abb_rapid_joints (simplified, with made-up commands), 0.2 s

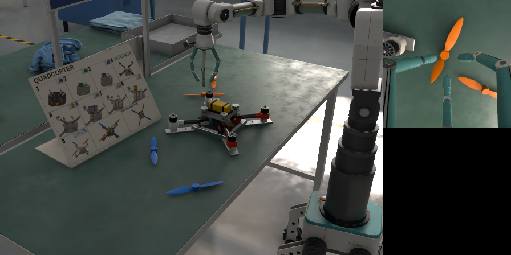R joints 85 25 -81 94 82 -95 141, 632 -49 67, 0 0 -100, 28 -96 0, 45, tips 0 -28 200, 25 15 199, -25 14 199. Torso joints 299. Base. Camera 52 1594 817, 32 -81 -49, -93 -36 0
MoveAbsJ [85.3,25.1,-81.4,93.5,81.8,-95.2,141.2], v10, fine, tool0;
g_MoveTo 44.6;
Set_thumb [0.0,-28.5,199.7];
Set_index [25.3,14.7,199.4];
Set_middle [-24.7,14.2,199.1];
Set_torso [298.6];
Set_base [0.0,0.0,0.0];

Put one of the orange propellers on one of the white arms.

MoveAbsJ [83.0,24.9,-82.4,92.9,79.7,-93.2,141.2], v150, fine, tool0;
g_MoveTo 35.6;
Set_thumb [0.0,-25.3,199.2];
Set_index [21.5,12.3,198.9];
Set_middle [-21.5,12.8,198.7];
Set_base [0.0,-0.1,0.0];
